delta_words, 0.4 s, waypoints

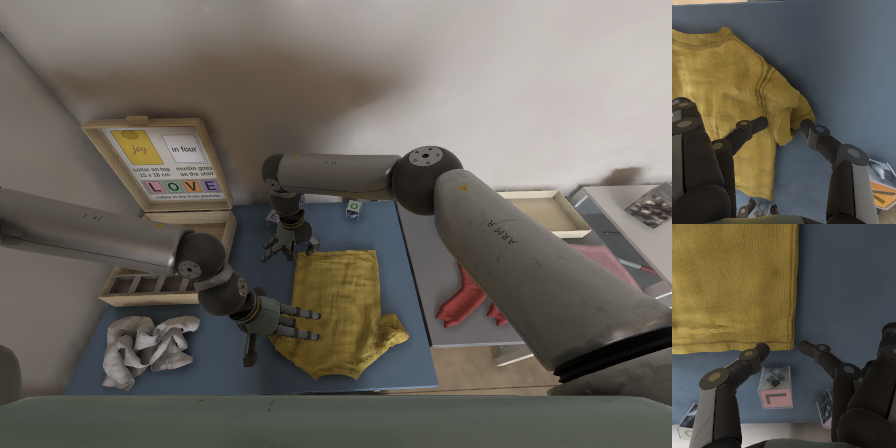R -108 647 394, 1 100 0, -100 1 -8, 33, tips 0 -26 145, 23 102 129, 0 24 146, -23 100 131. L -139 639 169, 23 97 -1, -97 23 -1, 36, tips 0 28 145, 23 -98 133, 0 -26 146, -23 -100 132. Base. Head 0 52. Camera 1507, 0 79 61, 100 0 0

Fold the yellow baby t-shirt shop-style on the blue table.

R right 9 down 11 cw 2 close 1t500500500i500500500m500500500r500503497 L left 1 down 16 away 2 tipright 1 open 1t500500500i500496496m500500500r500497497 B500500500 E500500
